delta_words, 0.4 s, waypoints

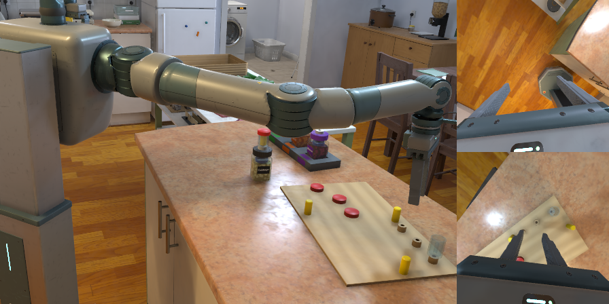R 492 530 1051, 7 100 -5, -54 0 -84, 50. L -561 362 1777, 0 100 0, 91 0 -41, 128. Base. Camera 668, 2 39 92, 100 -5 0

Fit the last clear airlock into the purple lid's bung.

R right 31 down 39 near 94 tipnear 1 ccw 1 tipright 1 L up 1
